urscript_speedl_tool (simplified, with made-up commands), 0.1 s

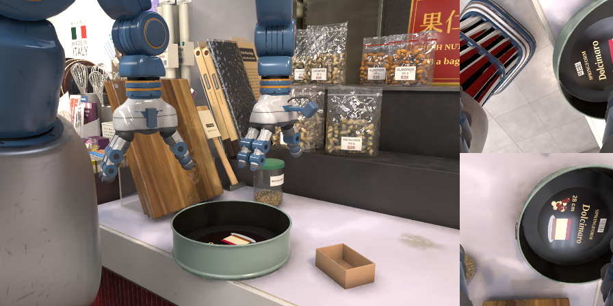R 86 154 731, 0 100 0, -71 0 -70, 115, tips 0 -72 115, 15 71 117, -15 71 117. L -145 153 649, 0 100 0, 89 0 45, 115, tips 0 72 116, 15 -71 118, -16 -71 117. Camera 343, 0 20 98, 100 1 0

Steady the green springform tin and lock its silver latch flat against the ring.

halt
